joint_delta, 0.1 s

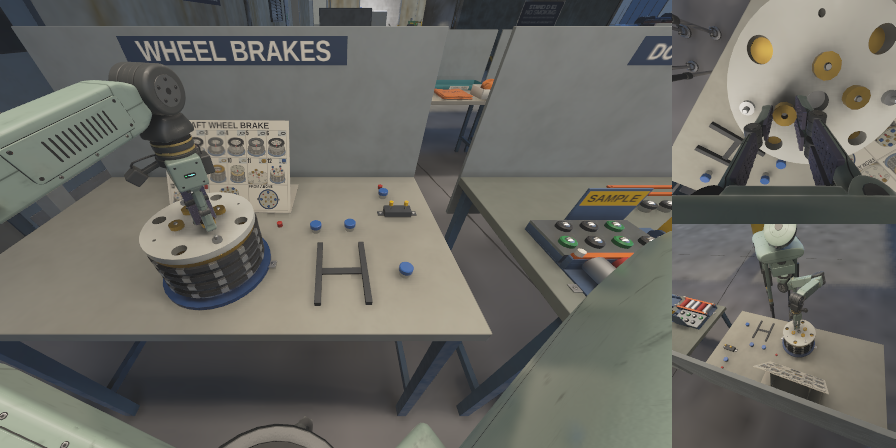R joints -47 116 78 92 63 100 -147, 716 -45 187, 0 0 -100, 100 10 0, 28. Torso joints 620. Base. Head -34 40. Camera 226 -48 509, 63 -43 -64, -56 -83 0

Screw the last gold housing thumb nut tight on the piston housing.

R499497503505503495498497 B500500500 E500500
